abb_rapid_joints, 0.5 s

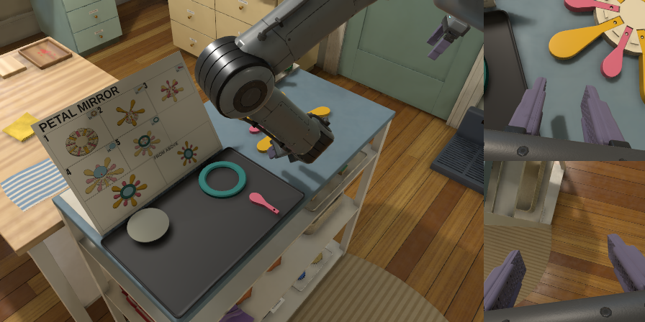R joints 5 60 -26 101 -58 -19 -130, 404 -342 136, 22 29 -93, 74 -67 -3, 94. L joints -5 67 -79 113 39 -34 -122, 244 319 60, 60 -3 -80, -4 -100 1, 42. Torso joints 662. Base. Camera -431 747 813, 64 -30 -71, -42 -91 0
T_ROB_R: MoveAbsJ [4.7,59.8,-25.8,101.1,-58.4,-18.9,-130.5], vmax, fine, tool0;
T_ROB_R: g_MoveTo 94.0;
T_ROB_L: MoveAbsJ [-5.4,66.6,-78.7,112.8,39.1,-34.3,-122.2], vmax, fine, tool0;
T_ROB_L: g_MoveTo 41.6;
Set_torso [662.2];
Set_base [0.0,0.0,0.0];

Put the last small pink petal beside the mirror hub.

T_ROB_R: MoveAbsJ [4.8,59.8,-25.9,101.1,-58.4,-19.0,-130.5], vmax, fine, tool0;
T_ROB_L: MoveAbsJ [-16.8,68.9,-80.0,109.4,57.3,-34.7,-111.0], vmax, fine, tool0;
Set_base [0.0,-0.2,0.0];
